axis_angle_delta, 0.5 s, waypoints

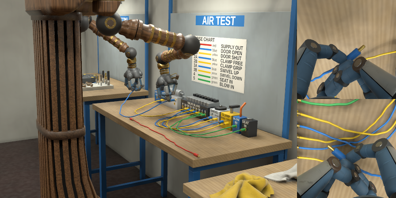R 584 14 109, 5 -28 -96, -83 52 -20, 0, tips 0 35 115, 10 1 157, 0 -6 139, -13 1 158. L 550 455 111, 16 11 -98, 81 56 19, 0, tips 0 -34 115, 11 -1 159, 0 7 139, -12 -2 159. Base. Camera -643 -2087 628, 45 87 -20, 89 -46 0

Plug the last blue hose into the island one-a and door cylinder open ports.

right position: 6.7 6.7 -2.0; rotation: -0.17 0.05 0.98 20.0; thumb: 0.0 -0.1 0.7; index: -0.6 0.0 -0.5; middle: 0.0 -0.6 -0.8; ring: 0.7 0.0 -0.5
left position: 7.1 -6.4 -0.9; rotation: 0.00 -0.04 -1.00 19.4; thumb: 0.0 0.1 0.5; index: -0.6 -0.1 -0.4; middle: 0.0 0.5 -0.8; ring: 0.6 0.1 -0.4
